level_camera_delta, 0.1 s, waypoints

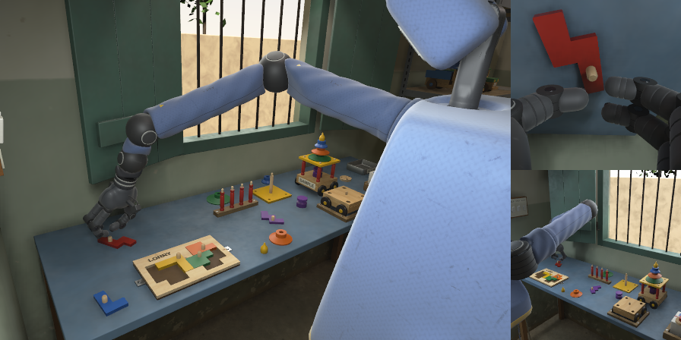R -426 576 909, -38 92 4, -55 -19 -81, 14, tips 0 -19 159, 15 18 160, -15 17 160. Camera 619, 2 36 93, 100 -5 0

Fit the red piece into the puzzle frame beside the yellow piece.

R501511500500500500499t500499500i500500500m500499500
